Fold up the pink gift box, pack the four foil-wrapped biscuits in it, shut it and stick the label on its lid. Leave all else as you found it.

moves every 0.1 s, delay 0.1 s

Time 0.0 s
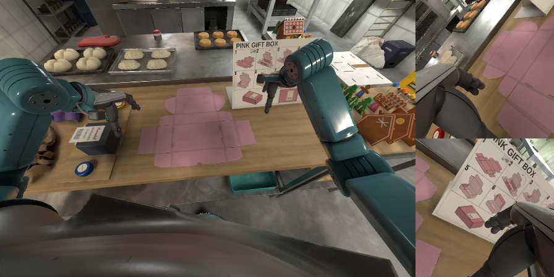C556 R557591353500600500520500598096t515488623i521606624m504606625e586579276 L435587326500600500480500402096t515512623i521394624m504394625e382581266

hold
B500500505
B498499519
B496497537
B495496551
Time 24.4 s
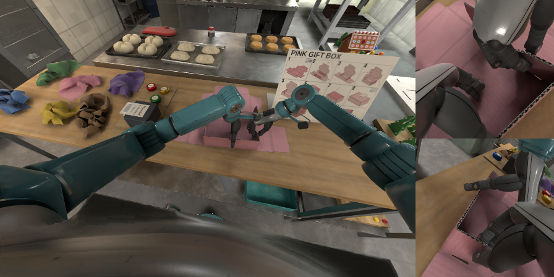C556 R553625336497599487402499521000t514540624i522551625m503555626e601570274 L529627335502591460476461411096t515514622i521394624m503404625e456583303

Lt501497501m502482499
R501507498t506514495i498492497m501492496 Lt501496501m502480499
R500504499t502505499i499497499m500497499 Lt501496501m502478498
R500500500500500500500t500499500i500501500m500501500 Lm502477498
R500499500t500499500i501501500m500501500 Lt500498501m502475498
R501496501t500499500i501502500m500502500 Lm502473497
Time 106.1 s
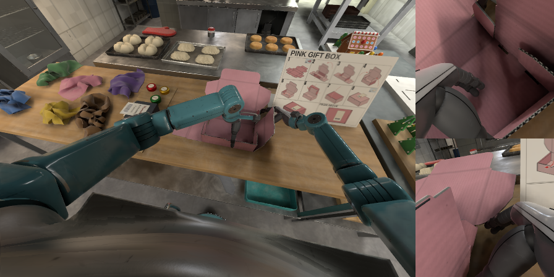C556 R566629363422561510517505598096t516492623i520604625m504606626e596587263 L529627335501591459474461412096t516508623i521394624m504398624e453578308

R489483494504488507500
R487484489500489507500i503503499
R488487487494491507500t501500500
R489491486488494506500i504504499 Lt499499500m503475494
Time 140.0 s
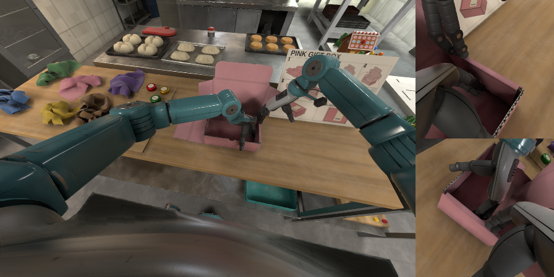C556 R571610344531595493409532525096t515488623i521605624m504607625e600563278 L543627330516587453439471426096t515513622i521398625m504396626e452572311

Lt500496501i508502501
Lt500495501m493500500
Rm497514497 Li507503501
Lm493499501
Lt499498501i507503501
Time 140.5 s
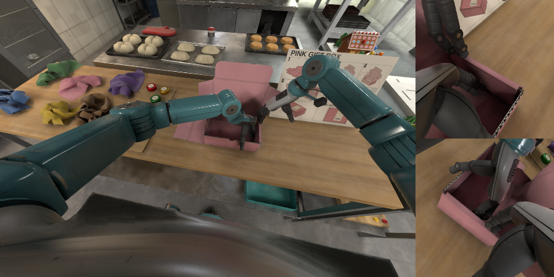C556 R571610344531595493409532525096t515488623i521605624m504607625e600563278 L543627330516587453440471426096t516508623i522400626m504396625e452572311

Lm494499501
Li506502500m494498500
Li505501500
Lm494498500
Lt499498500m495498501
Li503500500m495497501
Rm497513497
hold
Li502499500
Li502500500m496496501
Lt500499501i501500500
Lm496495500
Lm497495500
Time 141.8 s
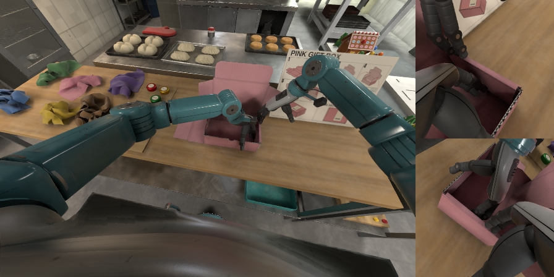C556 R571610344532595493409532525096t515488623i521605624m504607625e600563278 L544627330516587453439471426095t515509623i523404626m502395626e452572311

Lt501498500i500499500
Lm498495500
hold
Rm498513498 Li500501500m499494500
Li499500500
hold
Li499494499m500493500
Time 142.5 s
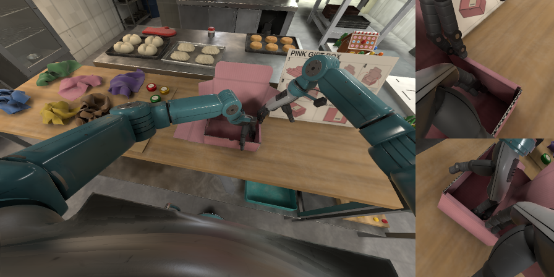C556 R571610344531595493409532525096t515488623i521605624m504606625e600563279 L544627329515587453439471426094t516508623i522404627m502395625e452572311

Li500491498
Li500491498m500493500
Li500493498m500493500
Lt499500500i501494498
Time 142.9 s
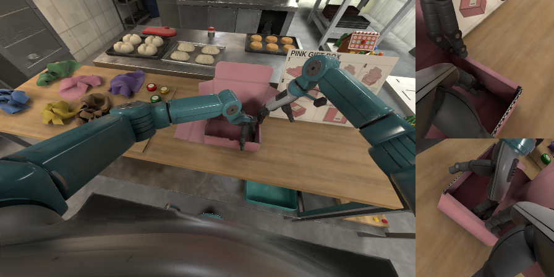C556 R571610344532595493409532525096t515488623i521605624m504606625e600563279 L543627330515587453439471426096t516508623i520397625m503395625e452572311

Lm500492500
Li502495498
Lm500492499
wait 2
Rm498514497
Lm499491500
Li503496499
hold
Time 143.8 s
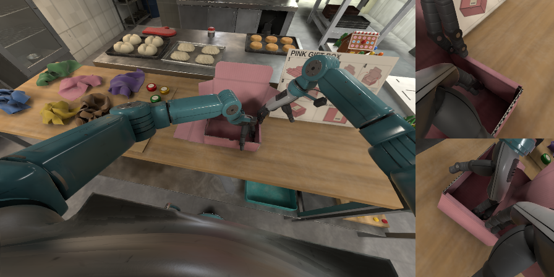C556 R571610344532595493409532525096t515488623i521605624m504606625e600563278 L543627330515587453440470426096t516508623i520395624m504394625e452572311

Li503496498m499491499
hold
hold
Lm499491499
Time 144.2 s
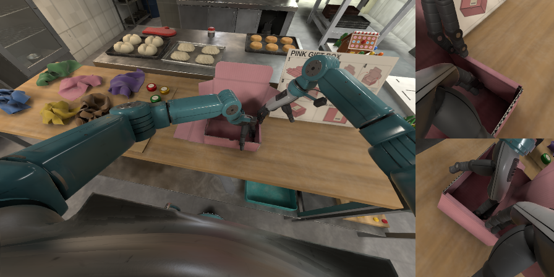C556 R571610344532595493409532525096t515488623i521605624m504606625e600563279 L543627330515587453440470426096t516508623i521393623m505394625e452572311

hold
Li503498500m498490499
hold
Li503499499
Li503500499
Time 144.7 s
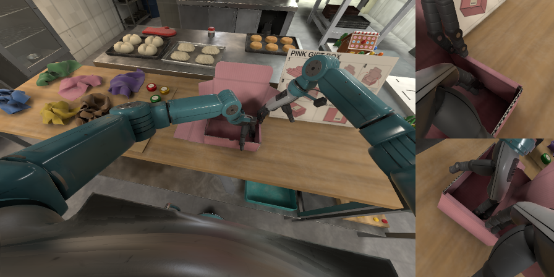C556 R571610344532595493409532525096t515488623i521605624m504606625e600563279 L543627330515587453440470426096t516508623i521394624m505394625e452572312

hold
Li503502501
Li503504502
Li503507503
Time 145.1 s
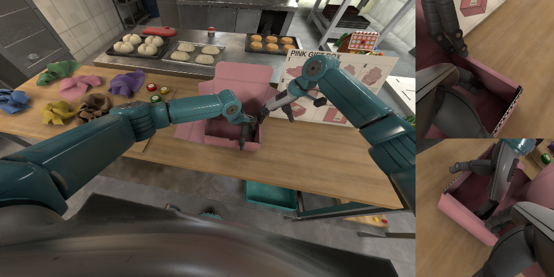C556 R571610344532595493409532525096t515488623i521605624m504606625e600563279 L543627330515587453440470426096t516508623i521394623m505394625e452572311

Li502507503
R500509502498500498500 L498508497i501507502m498489499
R499509502 L493504498
L490500499t500502500i499498499
